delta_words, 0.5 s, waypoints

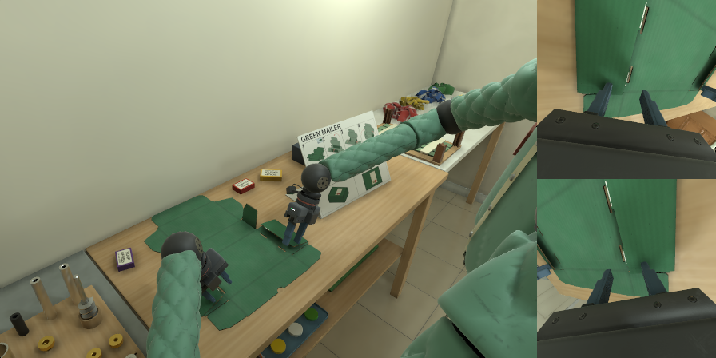R 88 730 821, -31 91 -29, 65 42 63, 50. L -114 729 627, 31 91 29, 65 -42 63, 49. Base. Camera 770, 1 53 85, 100 -2 0

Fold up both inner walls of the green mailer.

R right 24 up 67 away 5 tipaway 6 tipright 6 open 1 L left 5 up 67 near 24 tipnear 6 tipleft 6 open 1
